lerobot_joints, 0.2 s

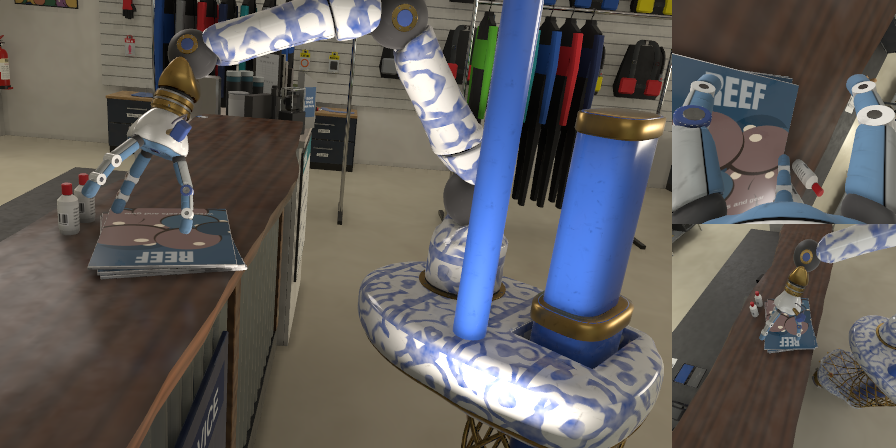R joints -55 25 0 85 30 54 -5, 304 526 89, -15 48 -86, 71 66 25, 142, tips 0 -82 147, 71 41 147, -71 41 147. Torso joints 535. Camera -507 916 366, 67 -67 -31, -69 -72 8
{"j1.pos": -55.4, "j2.pos": 25.1, "j3.pos": -0.3, "j4.pos": 85.2, "j5.pos": 29.6, "j6.pos": 53.5, "j7.pos": -5.5, "grip.pos": 100, "thumb_x.pos": 0.0, "thumb_y.pos": -81.9, "thumb_z.pos": 146.7, "index_x.pos": 70.7, "index_y.pos": 40.8, "index_z.pos": 146.7, "middle_x.pos": -70.8, "middle_y.pos": 40.8, "middle_z.pos": 146.7, "t1.pos": 535.2}

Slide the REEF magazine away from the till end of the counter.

{"j1.pos": -54.8, "j2.pos": 25.5, "j3.pos": 0.2, "j4.pos": 87.4, "j5.pos": 30.4, "j6.pos": 51.3, "j7.pos": -7.2, "grip.pos": 100, "thumb_x.pos": 0.0, "thumb_y.pos": -81.8, "thumb_z.pos": 146.7, "index_x.pos": 70.7, "index_y.pos": 40.8, "index_z.pos": 146.8, "middle_x.pos": -70.7, "middle_y.pos": 40.8, "middle_z.pos": 146.8, "t1.pos": 535.1}
